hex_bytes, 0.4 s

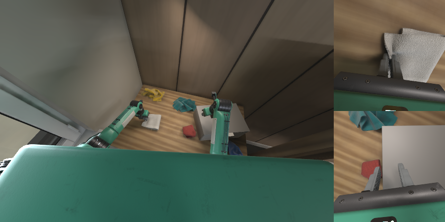R 277 672 397, -5 94 33, 97 -4 25, 40. L -187 876 458, 18 98 -3, 97 -19 -18, 6. Base. Head 3 58. Camera 1702, 0 85 53, 100 0 0

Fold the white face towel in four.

800800800800800800A2D7FD888705758801802FFF800800800800800
